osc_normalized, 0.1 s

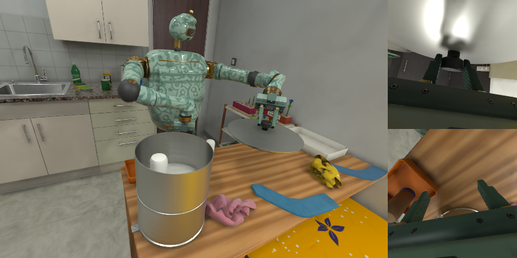R 295 -59 1072, -1 -1 -100, 44 90 -1, 92. L 660 113 1307, 50 -55 -67, 75 67 2, 39. Base. Camera 1084 -448 1554, -79 45 -42, 46 88 8

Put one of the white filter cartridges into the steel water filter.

[-0.014, 0.151, -0.006, 0.000, 0.000, 0.000, -0.68, 0.000, 0.000, 0.000, 0.000, 0.000, 0.000, 0.47, 0.000, 0.000, 0.000]
